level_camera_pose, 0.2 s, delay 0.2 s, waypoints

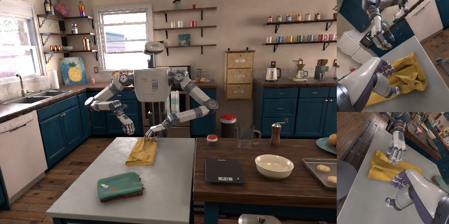R -327 594 1620, -8 100 4, 89 9 -46, 42, tips 15 18 124, 21 75 125, 4 76 125, -13 76 121, -28 77 110. L -150 650 1593, -34 94 -5, 93 34 13, 42, tips 15 -18 125, 21 -75 126, 4 -75 126, -12 -75 121, -28 -78 109. Base. Camera 1481, -1 27 96, 100 4 0
R418648655492600504589509454042t500500500i500500500m500500500r500500500l500500500 L463662648466594495593534513042t500500500i500500500m500500500r500500500l500500500 B500500500

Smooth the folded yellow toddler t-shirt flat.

R418648655492600504589509454041l500499500 L466662648467594496593533513042i500501500 B500500499
